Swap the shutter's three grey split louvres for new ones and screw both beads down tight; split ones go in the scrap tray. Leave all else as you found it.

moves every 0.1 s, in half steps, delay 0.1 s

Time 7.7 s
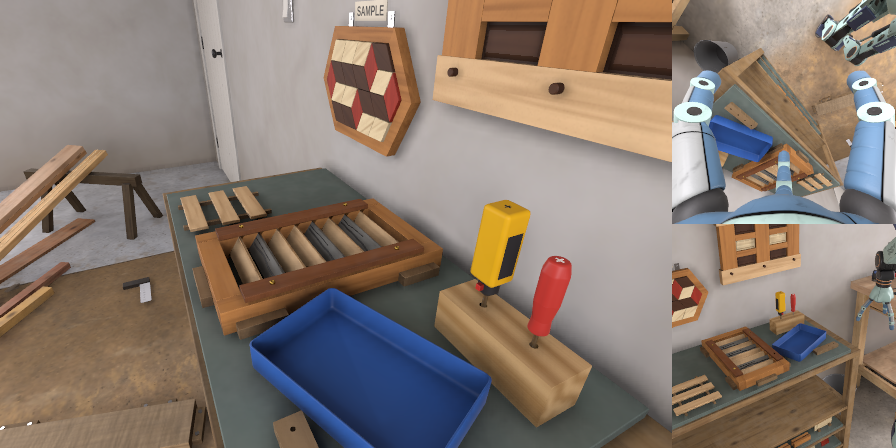C528 R442538268501600500425500566142t500418647i571541647m429541647e364435272

hold
R502494501
R501478503e500478500
R501462503e504458497
R504460502501500498500e506448497
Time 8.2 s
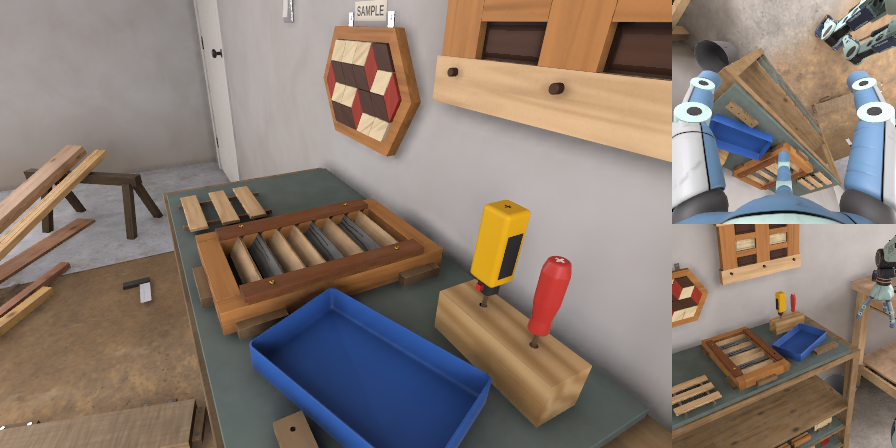C528 R441535268501600500425500566142t500418647i571541647m429541647e364433272

R502476501500500500500e506460497
R497490496499500502500e505480498
R496500495
hold
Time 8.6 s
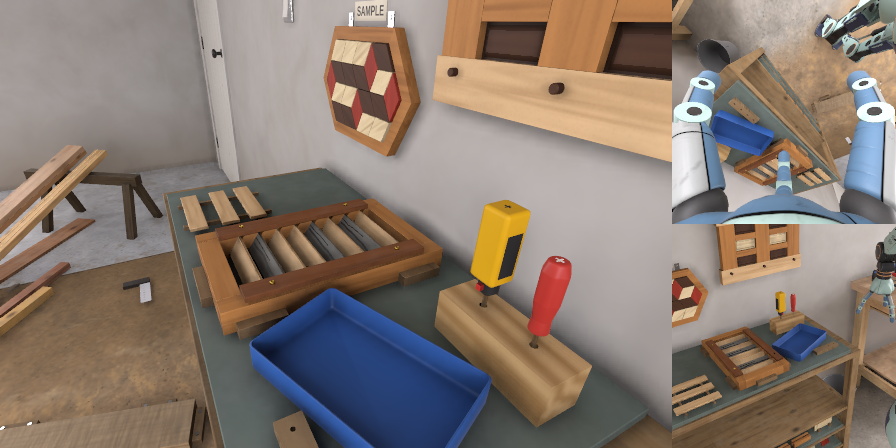C528 R442530268500600500425500566142t500418647i571541647m429541647e365425271

hold
hold
hold
B505501497
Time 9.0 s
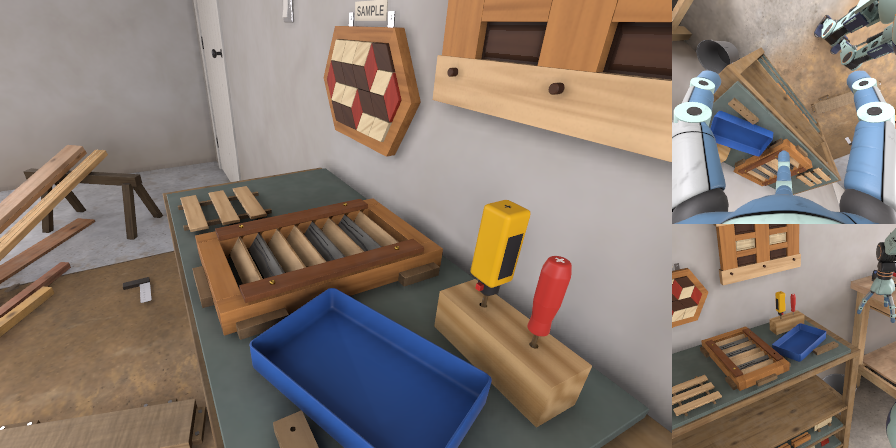C528 R442530268500600500425500566142t500418647i571541647m429541647e365425271

B514503490
B525505482
B537507474
B546508467
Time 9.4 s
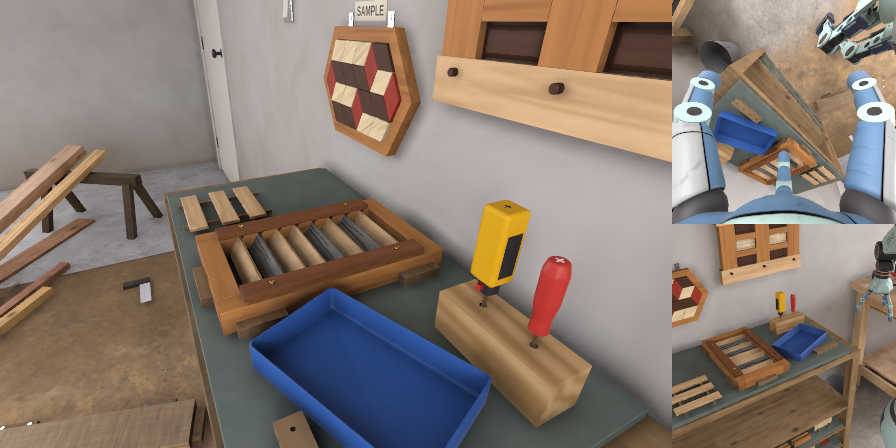C528 R445530270501600501428500569142t500418647i571541647m429541647e368425275

B554509461
B560510457
B563511455
B565511453
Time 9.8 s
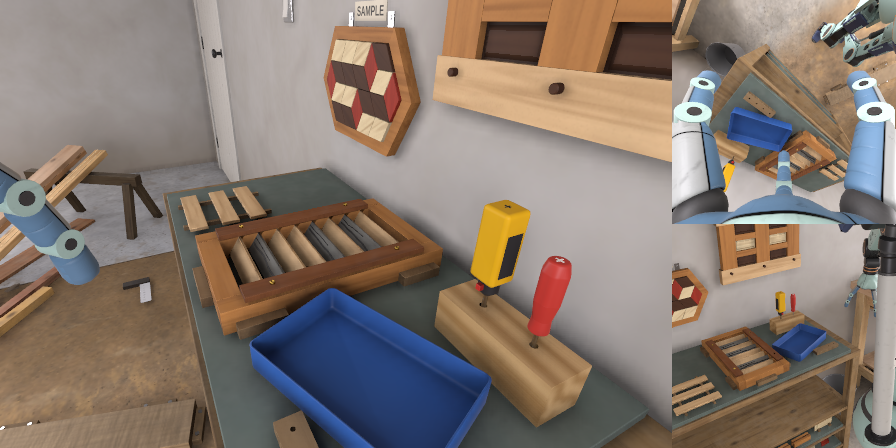C528 R458530278501600500437500577142t500418647i571541647m429541647e381425291

B564510454
B561510456
B556510459
B549509464
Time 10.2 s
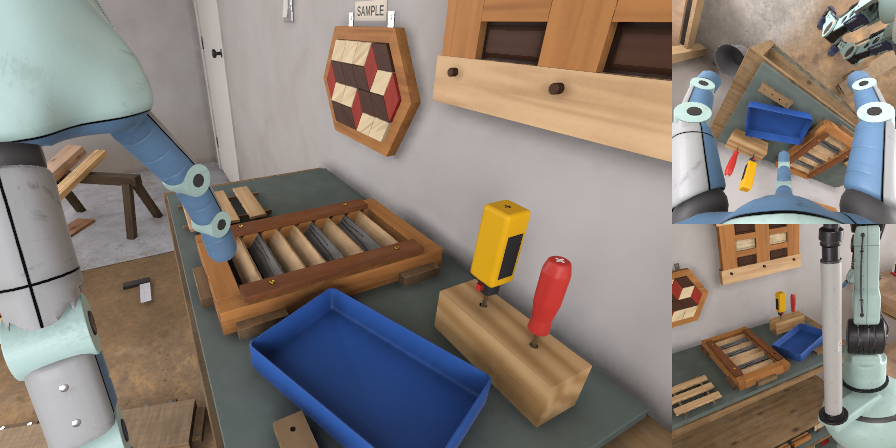C528 R474530284501600500448500585142t500418647i571541647m429541647e400425308

B540507471
B530505478
B520504485
B508502494
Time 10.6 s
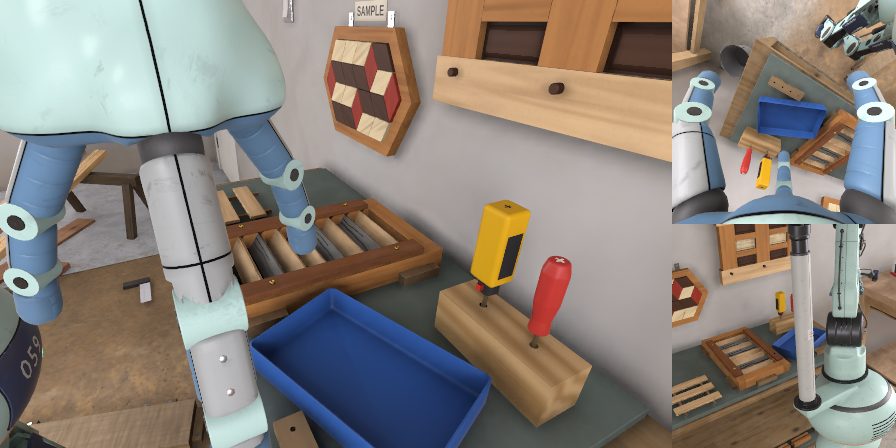C528 R484530287500600500455500589142t500418647i571541647m429541647e414425318

hold
hold
hold
hold
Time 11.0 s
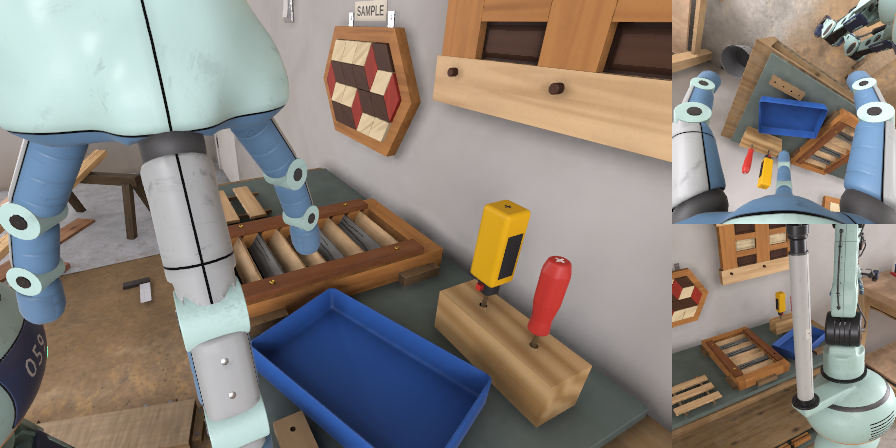C528 R484530287501600500456500590142t500418647i571541647m429541647e415425319

hold
hold
hold
R520504518500496500500t500511500i491495500m509495500
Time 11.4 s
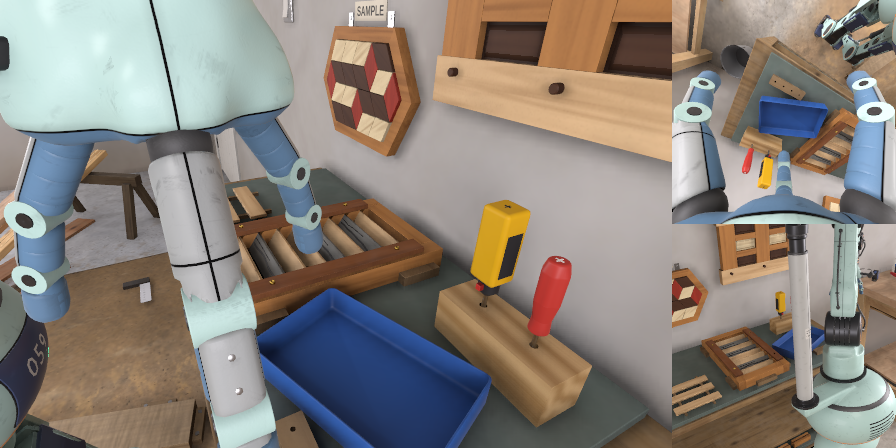C528 R484530287501600500456500590142t500418647i571541647m429541647e415425319

R541508538500492500500t500512500i490494500m510494500
R559512555500488500500t500511500i490495500m509495500
R567514565500486500500t500507499i491495499m509495499
R568514567500486500500t500506500i491495500m509495500
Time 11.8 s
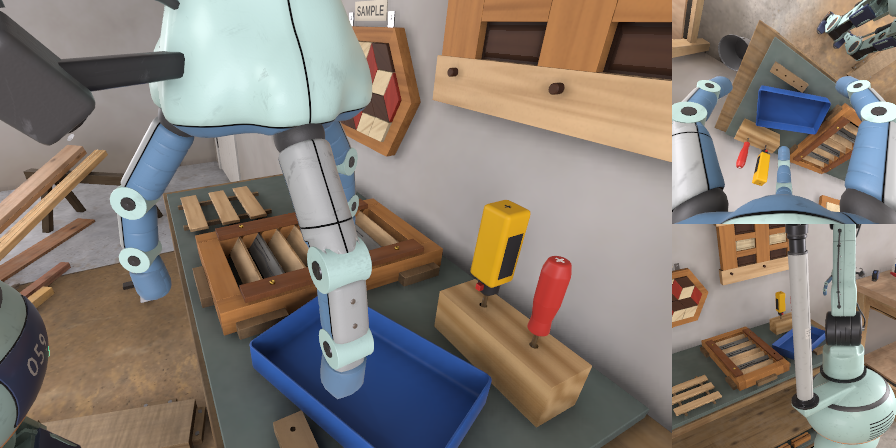C528 R494532296500600500449500586123t500431647i560535647m440535647e420427320

R570514568500486500500t500505500i491494500m509495500
R573514570501484498500t500506500i490494500m510494500
R573514570501484498500t500507500i490494500m510494500
R572514567501486498500t500508500i490494500m510494500
